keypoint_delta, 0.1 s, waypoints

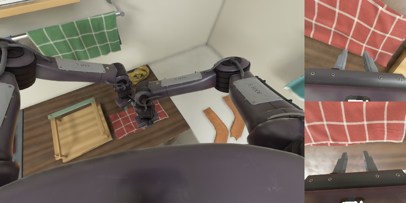R -25 663 227, 1 100 -1, 89 -1 46, 39. L -133 656 337, 1 100 0, -73 1 -68, 38. Base. Head -8 60. Camera 1505, 0 87 49, 100 0 0

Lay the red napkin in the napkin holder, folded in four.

R483510498504500493504500495 L516515519490500513506500491 B500500500 E500499
